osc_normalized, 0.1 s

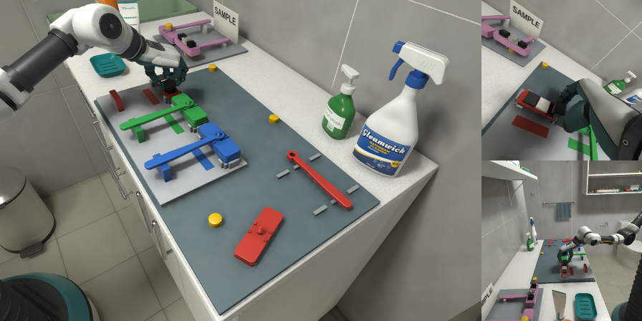R 654 -327 71, 17 5 -98, 86 -50 12, 23, tips 15 29 124, 23 66 125, 7 67 125, -10 43 56, -22 42 51. Base. Camera 131 -788 485, 63 30 -71, 46 -89 4

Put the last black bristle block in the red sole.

[0.008, -0.002, -0.022, -0.017, 0.058, 0.000, 0.83, 0.000, 0.000, 0.000, 0.000, 0.000, 0.000, 0.000, 0.000, 0.000, 0.000, 0.000, 0.000, 0.000, 0.000, 0.000, 0.000, 0.000, 0.000]
